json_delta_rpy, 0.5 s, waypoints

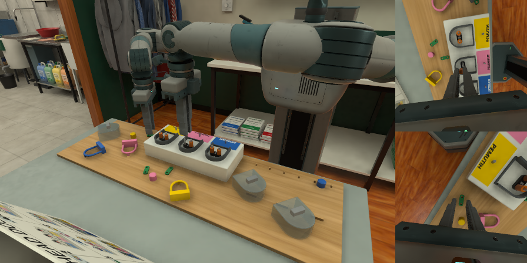R 460 -425 894, 0 0 -100, 85 53 0, 28. L 511 -205 985, 0 1 -100, -99 -12 0, 11. Camera 971 186 1327, -69 -52 -50, -59 81 -3

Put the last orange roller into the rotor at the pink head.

{"right": {"position": {"x": -0.1, "y": 0.7, "z": 1.1}}, "left": {"position": {"x": -5.9, "y": -10.2, "z": -9.1}, "rotation": {"roll": -0.5, "pitch": 0.1, "yaw": -0.4}, "grip": 0.00}}
